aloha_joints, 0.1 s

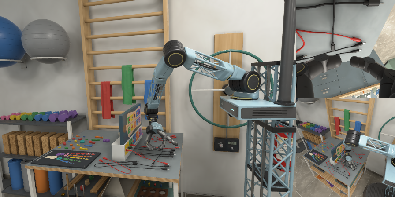R joints -25 66 -41 109 -101 -69 -53, 611 60 887, -16 49 -86, -94 18 28, 16, tips 0 -20 158, 30 124 158, 0 18 160, -30 125 157. Torso joints 665. Camera 542 1211 1394, 10 -98 -15, -99 -10 -4
[-0.440, 1.148, -0.713, 1.911, -1.766, -1.204, -0.933, 0.10, 0.000, -0.020, 0.158, 0.030, 0.124, 0.158, 0.000, 0.018, 0.160, -0.030, 0.125, 0.157, 0.665]

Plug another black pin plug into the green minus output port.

[-0.505, 1.155, -0.714, 1.873, -1.890, -1.192, -1.081, 0.10, 0.000, -0.020, 0.158, 0.030, 0.125, 0.157, 0.000, 0.019, 0.160, -0.030, 0.125, 0.157, 0.665]
